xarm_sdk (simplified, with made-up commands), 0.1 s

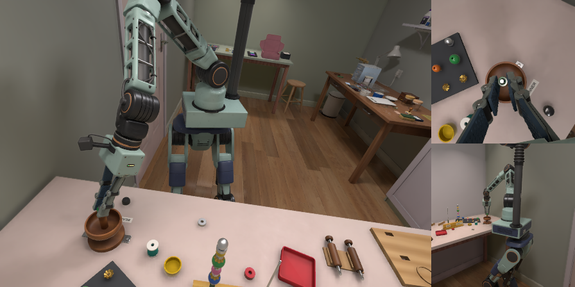R 496 -358 908, 22 -37 -90, -85 -52 0, 16. Base. Camera 915 -210 1389, -80 24 -55, 21 97 13
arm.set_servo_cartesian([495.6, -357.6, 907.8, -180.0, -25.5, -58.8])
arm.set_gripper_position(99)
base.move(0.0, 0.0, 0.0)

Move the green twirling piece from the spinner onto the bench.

arm.set_servo_cartesian([495.6, -357.6, 912.8, -180.0, -25.6, -58.8])
arm.set_gripper_position(71)
